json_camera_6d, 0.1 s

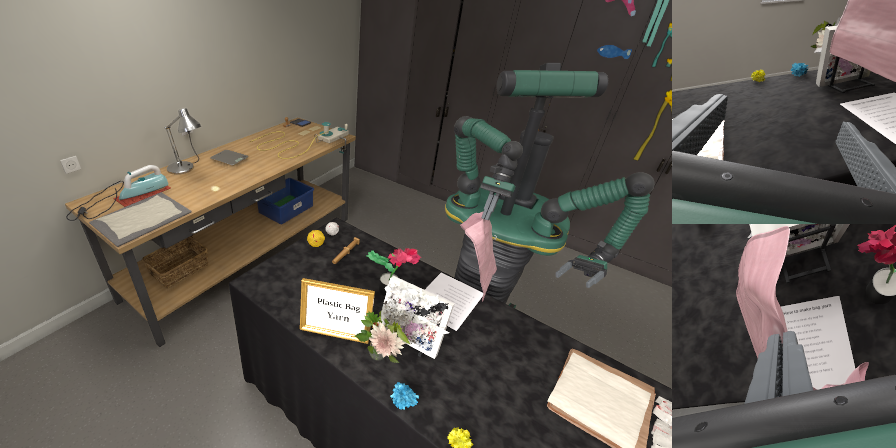R 573 -28 1518, -32 94 14, -79 -35 50, 2. L 948 219 1587, -82 41 -41, -52 -21 83, 110. Base. Camera 1266, 1 -82 -57
{"right": {"position": [0.573, -0.028, 1.518], "rotation": [-0.515, -0.046, -0.856, -0.795, -0.348, 0.497], "gripper": 0.002}, "left": {"position": [0.948, 0.219, 1.587], "rotation": [-0.254, -0.889, -0.380, -0.517, -0.208, 0.830], "gripper": 0.110}, "base": [0.000, 0.000, 0.000]}

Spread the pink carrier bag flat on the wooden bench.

{"right": {"position": [0.573, -0.029, 1.519], "rotation": [-0.514, -0.046, -0.856, -0.795, -0.347, 0.497], "gripper": 0.000}, "left": {"position": [0.948, 0.218, 1.587], "rotation": [-0.252, -0.889, -0.383, -0.519, -0.209, 0.829], "gripper": 0.110}, "base": [-0.030, -0.046, -0.015]}
